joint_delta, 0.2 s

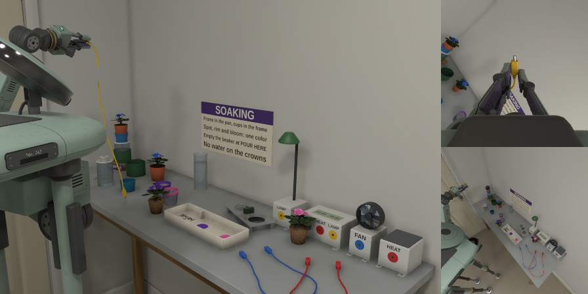R joints -90 110 19 89 90 70 105, 601 249 637, 100 -1 0, -1 -56 83, 13. Torso joints 611. Base. Camera -543 -851 603, 88 43 -23, 44 -90 0

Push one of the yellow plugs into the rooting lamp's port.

R500500500500500500500487
